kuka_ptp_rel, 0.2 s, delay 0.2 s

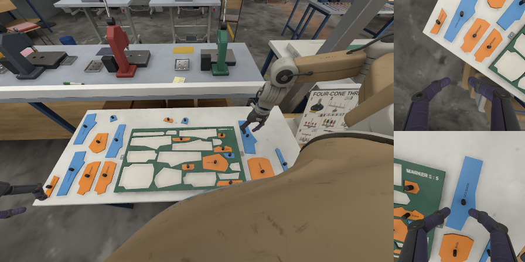R joints 92 73 -116 115 -67 -9 -125, 277 -433 66, 0 1 -100, -24 -97 -1, 34, tips 0 -26 146, 0 25 146. L joints 122 55 -127 120 -72 10 -108, 330 363 184, 0 0 -100, 19 -98 0, 33, tips 0 25 146, 0 -25 147. Torso joints 567. Base. Head -28 56. Camera 79 -34 605, 49 -26 -83, -47 -88 0

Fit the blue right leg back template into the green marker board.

R: PTP_REL {A1 -0.62, A2 -0.19, A3 -0.15, A4 -0.41, A5 0.73, A6 -0.25, A7 -0.31}
R: GRIP(34.3)
L: PTP_REL {A1 0.03, A2 0.03, A3 0.01, A4 0.09, A5 -0.01, A6 -0.02, A7 0.05}
